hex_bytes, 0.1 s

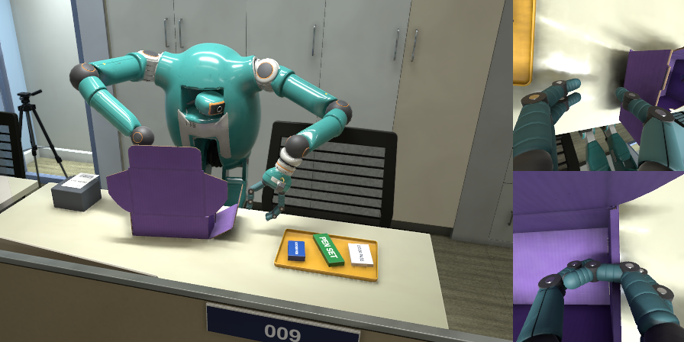R -344 708 1262, 3 94 -35, -100 5 5, 5, tips 0 -13 142, 12 -22 97, -12 41 145. L 22 687 1242, -47 88 -11, -88 -47 5, 50, tips 0 34 146, 12 -33 146, -12 -34 147. Base. Camera 762, 1 41 91, 100 -2 0

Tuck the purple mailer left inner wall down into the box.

800800800800800800EFC8008008008008008008008008008048028048008008009A4800800800800800800800800800800800800
